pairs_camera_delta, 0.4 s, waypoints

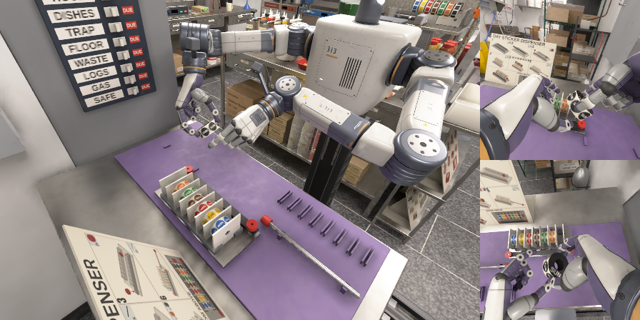R -94 -94 644, 54 79 29, -83 56 3, 51, tips 15 12 124, 24 79 125, 6 78 126, -10 43 56, -22 42 51. L -58 -59 633, -76 43 48, 28 -44 85, 46, tips 15 -5 125, 15 -89 125, 6 -43 74, -10 -40 66, -22 -40 59. Base. Camera 568, 4 -76 -65

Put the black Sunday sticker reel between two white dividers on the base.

R: position x=+26 y=+30 z=-8 rotation rx=-0.7 ry=+2.2 rz=-0.9 grip=-15 thumb thumb_x=+0 thumb_y=+14 thumb_z=-2 index index_x=-1 index_y=-5 index_z=-1 middle middle_x=+0 middle_y=-8 middle_z=-2 ring ring_x=+0 ring_y=-1 ring_z=+0 little little_x=+0 little_y=+0 little_z=+0 | L: position x=+3 y=-4 z=+0 rotation rx=+0.6 ry=-2.0 rz=+0.8 grip=+1 thumb thumb_x=+0 thumb_y=+1 thumb_z=+0 index index_x=+0 index_y=-1 index_z=+0 middle middle_x=+0 middle_y=+0 middle_z=-1 ring ring_x=+0 ring_y=+0 ring_z=+0 little little_x=+0 little_y=+0 little_z=+0 | base forward=+0 left=+0 turn_left=+0.0
